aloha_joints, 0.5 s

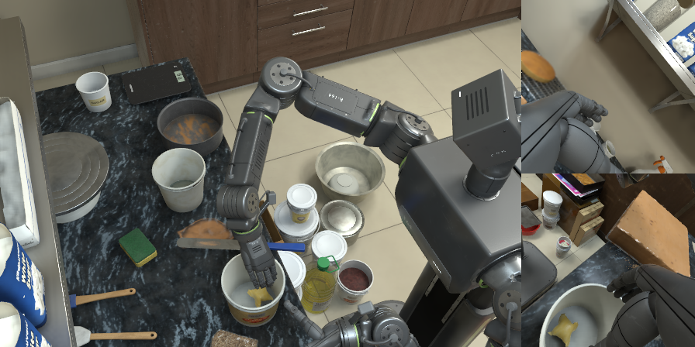R joints 111 43 -119 105 124 -58 -48, 447 -131 206, -5 -23 -97, -13 97 -22, 79, tips 13 -6 104, 18 84 105, 3 85 105, -10 85 102, -24 85 87. L joints 28 34 -38 141 -9 -70 143, 499 74 346, 65 -76 1, -75 -64 13, 81, tips 13 10 103, 18 -89 104, 3 -89 105, -11 -90 102, -24 -88 86. Torso joints 824. Camera 661 390 1255, -23 -57 -79, -93 36 1
[0.485, 0.589, -0.667, 2.466, -0.151, -1.217, 2.500, 1.00, 0.013, 0.010, 0.103, 0.018, -0.089, 0.104, 0.003, -0.089, 0.105, -0.011, -0.090, 0.102, -0.024, -0.088, 0.086, 1.941, 0.753, -2.071, 1.839, 2.157, -1.020, -0.836, 0.97, 0.013, -0.006, 0.104, 0.018, 0.084, 0.105, 0.003, 0.085, 0.105, -0.010, 0.085, 0.102, -0.024, 0.085, 0.087, 0.824]

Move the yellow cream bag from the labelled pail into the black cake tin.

[0.486, 0.589, -0.666, 2.467, -0.150, -1.218, 2.500, 1.00, 0.013, 0.010, 0.103, 0.018, -0.089, 0.104, 0.003, -0.089, 0.105, -0.011, -0.090, 0.102, -0.024, -0.088, 0.086, 1.765, 0.714, -2.144, 1.768, 2.082, -0.882, -0.950, 0.64, 0.013, 0.008, 0.105, 0.018, 0.073, 0.106, 0.003, 0.074, 0.105, -0.010, 0.074, 0.102, -0.023, 0.076, 0.091, 0.823]
